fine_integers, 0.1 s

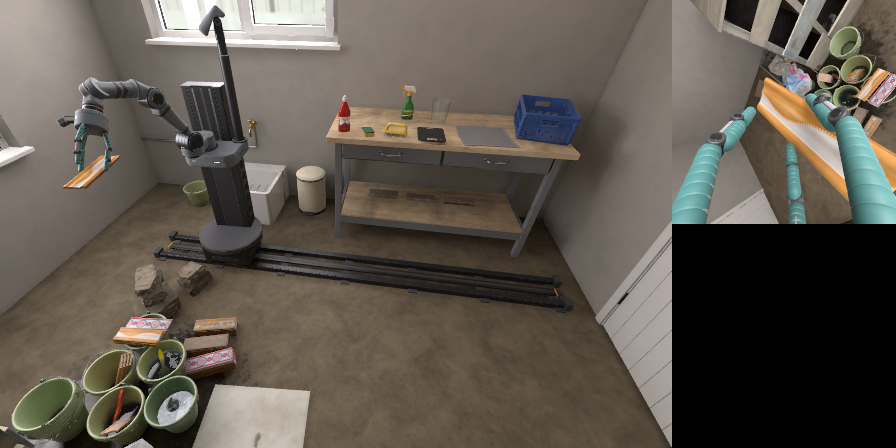R 765 -55 1151, 71 13 -69, -18 -91 -37, 88. Base. Camera 1712 966 1704, -79 -10 -61, -12 99 0
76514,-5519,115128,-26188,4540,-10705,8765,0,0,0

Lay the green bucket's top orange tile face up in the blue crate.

76444,-5435,115251,-26198,4550,-10735,7401,205,1713,297
